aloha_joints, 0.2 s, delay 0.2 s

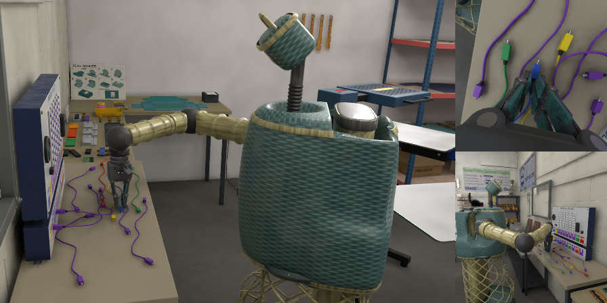R joints 85 40 95 117 -90 -91 -42, 627 -57 25, -3 5 -100, 88 48 0, 12. Torso joints 555. Base. Camera 46 1353 694, 14 -95 -30, -99 -16 5
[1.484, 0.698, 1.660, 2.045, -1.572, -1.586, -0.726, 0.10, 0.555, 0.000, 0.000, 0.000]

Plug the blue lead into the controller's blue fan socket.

[1.544, 0.684, 1.694, 2.037, -1.501, -1.627, -0.643, 0.00, 0.553, 0.000, 0.000, 0.000]
